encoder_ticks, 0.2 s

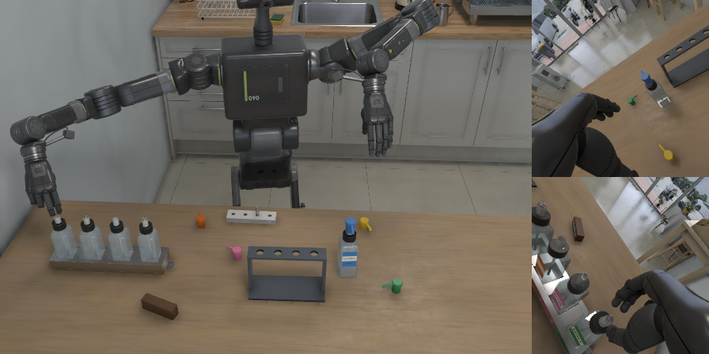R joints 67 70 -45 49 95 -75 -47, 487 -626 1076, 1 -1 -100, 94 34 1, 25, tips 15 27 125, 24 67 125, 6 67 126, -10 40 66, -21 39 59. L joints -15 124 28 125 90 -55 58, 407 274 1187, 0 0 -100, -100 0 0, 96, tips 15 12 123, 21 -106 124, 4 -106 125, -13 -107 122, -28 -104 102. Torso joints 373. Base. Camera 1732 -91 2014, -82 4 -57, 6 100 -2
2810,2845,1531,2611,3132,1197,1516,25,15,27,125,24,67,125,6,67,126,-10,40,66,-21,39,59,1874,3458,2362,3474,3078,1427,2708,96,15,12,123,21,-106,124,4,-106,125,-13,-107,122,-28,-104,102,373,0,0,2048

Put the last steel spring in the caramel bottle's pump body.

2800,2880,1536,2713,3133,1193,1594,26,15,27,125,24,67,125,6,67,126,-10,40,66,-21,39,60,1875,3458,2362,3475,3077,1427,2708,96,15,12,123,21,-106,124,4,-106,125,-13,-107,122,-28,-104,102,373,0,0,2048
